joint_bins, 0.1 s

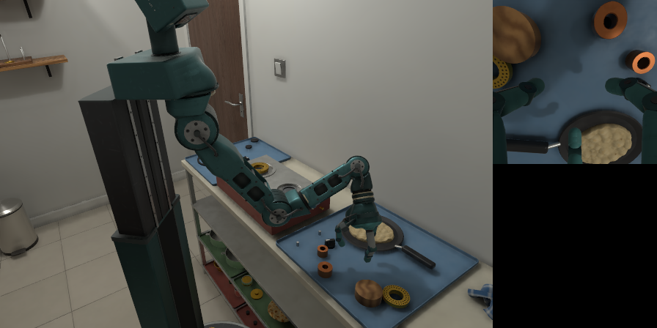R joints -21 28 91 -44 -113 -109, 511 93 86, -1 0 -100, -35 94 1, 84, tips 0 -50 153, 44 25 153, -43 25 152. Torso joints 710. Base. Camera 394 -732 789, -23 86 -46, 97 22 -7

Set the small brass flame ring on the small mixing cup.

137 137 109 130 130 143 146 128 128 128 128 128 128 128 128 128 128 128 128 128
